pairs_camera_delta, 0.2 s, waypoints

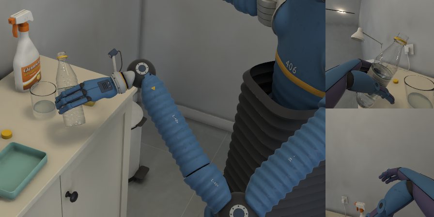R -136 -538 1502, -65 72 -25, -76 -64 13, 116, tips 15 -27 139, 23 111 142, 6 111 142, -11 111 137. L -281 -17 1442, -81 42 41, 41 -9 91, 50, tips 15 -7 146, 22 -72 142, 6 -73 143, -11 -82 138. Camera 953, 8 -81 -59

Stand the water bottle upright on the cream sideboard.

R: position x=+0 y=+0 z=-1 rotation rx=+0.0 ry=+0.0 rz=+0.1 | L: position x=+5 y=-16 z=+17 rotation rx=+13.9 ry=+3.9 rz=+9.3 grip=-14 thumb thumb_x=+1 thumb_y=-23 thumb_z=+1 index index_x=-1 index_y=+21 index_z=-5 middle middle_x=+0 middle_y=+10 middle_z=-4 ring ring_x=+0 ring_y=+6 ring_z=-1
